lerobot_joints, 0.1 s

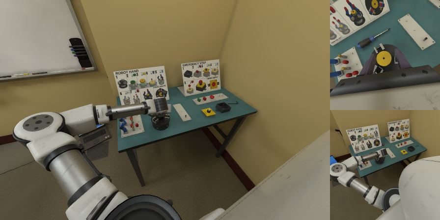R joints -34 103 95 123 -55 -62 104, 740 -251 984, 62 -30 -72, -44 -90 -1, 55. Torso joints 651. Base. Head -26 41. Camera 246 -36 1451, 68 -33 -65, -44 -90 0
{"j1.pos": -34.2, "j2.pos": 103.4, "j3.pos": 95.0, "j4.pos": 122.9, "j5.pos": -55.5, "j6.pos": -62.3, "j7.pos": 104.1, "grip.pos": 50, "t1.pos": 651.0, "forward.pos": 0.0, "left.pos": 0.0, "turn_left.pos": 0.0, "pan.pos": -25.8, "tilt.pos": 40.8}

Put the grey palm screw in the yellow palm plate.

{"j1.pos": -26.1, "j2.pos": 106.8, "j3.pos": 93.1, "j4.pos": 113.8, "j5.pos": -72.7, "j6.pos": -65.8, "j7.pos": 115.1, "grip.pos": 50, "t1.pos": 650.9, "forward.pos": 0.0, "left.pos": -0.1, "turn_left.pos": 0.0, "pan.pos": -25.7, "tilt.pos": 40.8}
